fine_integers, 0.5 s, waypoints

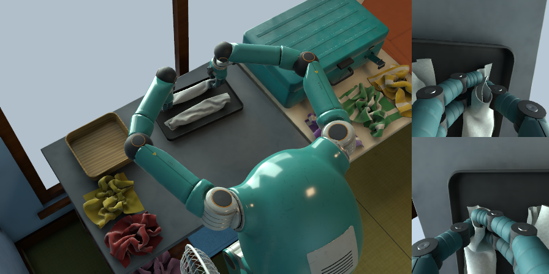R 649 -112 826, 22 0 -98, -98 2 -22, 0, tips 0 -9 146, 12 -2 146, -12 4 147. L 659 121 828, 23 0 -97, 97 -1 23, 0, tips 0 6 147, 12 -6 148, -12 -5 148. Base. Camera -393 620 2466, 43 -29 -85, -53 -85 2
64931,-11232,82631,-20822,21236,-2251,0,0,-931,14566,1152,-186,14582,-1152,380,14686,65889,12090,82757,21140,20873,2416,0,0,628,14668,1151,-595,14752,-1152,-488,14751,0,0,0

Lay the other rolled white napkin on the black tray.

64086,-11242,81621,-21961,22386,38,0,0,1246,13377,1151,-1629,13755,-1152,-1371,13810,65120,12101,81784,22365,22072,59,0,0,-1856,13239,1152,1243,13831,-1151,1401,13804,-8,-4,0
